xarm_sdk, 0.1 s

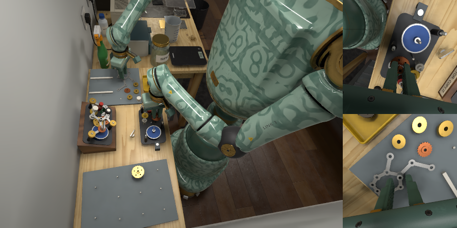R 446 -274 49, 1 0 -100, 48 88 1, 23. L 338 -2 83, 1 1 -100, 100 4 1, 11. Base. Camera 449 394 731, -22 -50 -84, -97 23 12
right.set_servo_cartesian([445.8, -274.3, 48.6, 179.7, 0.3, 151.3])
right.set_gripper_position(180)
left.set_servo_cartesian([338.1, -1.9, 83.0, 179.6, -0.5, 92.4])
left.set_gripper_position(83)
base.move(0.0, 0.0, 0.0)

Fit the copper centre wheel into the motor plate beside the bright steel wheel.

right.set_servo_cartesian([445.8, -274.2, 48.6, 179.7, 0.3, 151.3])
left.set_servo_cartesian([338.3, -1.6, 72.5, 179.5, -0.5, 92.5])
left.set_gripper_position(0)
